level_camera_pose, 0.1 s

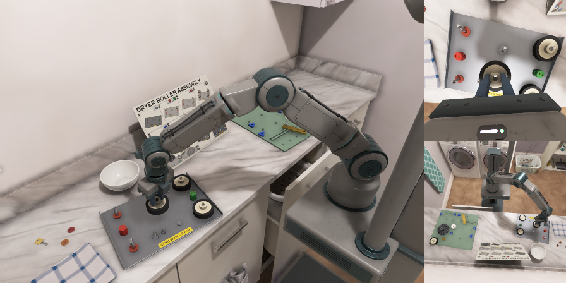R -208 709 667, -16 98 14, 63 -1 77, 24. Base. Camera 821, -2 59 81, 100 4 0
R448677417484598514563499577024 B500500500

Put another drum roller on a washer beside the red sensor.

R440677404484598513561499579000
